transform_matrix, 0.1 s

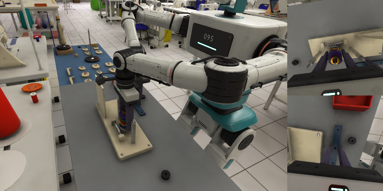R 367 -170 12, 0 1 -100, -100 1 0, 27. L 483 -2 64, 0 0 -100, 0 -100 0, 56. Base. Camera 673 502 532, -39 -75 -54, -90 44 4
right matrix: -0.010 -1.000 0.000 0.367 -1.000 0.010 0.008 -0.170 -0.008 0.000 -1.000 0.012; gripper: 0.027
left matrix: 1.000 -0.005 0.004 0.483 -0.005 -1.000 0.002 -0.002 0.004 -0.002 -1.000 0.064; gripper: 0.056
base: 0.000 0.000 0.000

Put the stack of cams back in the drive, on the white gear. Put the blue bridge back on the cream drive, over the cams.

right matrix: -0.010 -1.000 -0.001 0.368 -1.000 0.010 0.008 -0.170 -0.008 0.001 -1.000 0.013; gripper: 0.017
left matrix: 1.000 -0.005 0.004 0.483 -0.005 -1.000 0.001 -0.002 0.004 -0.001 -1.000 0.063; gripper: 0.064
